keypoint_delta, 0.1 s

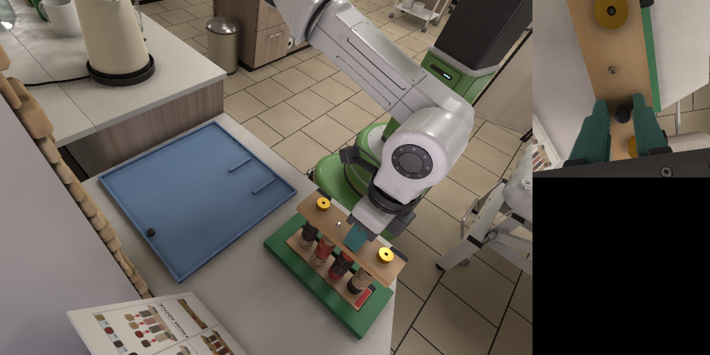R 216 451 251, 0 100 0, 72 0 69, 26. Base. Camera 1366, 8 77 64, 99 -11 0

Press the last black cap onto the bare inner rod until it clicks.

R499476500496501498502501504 B500500500
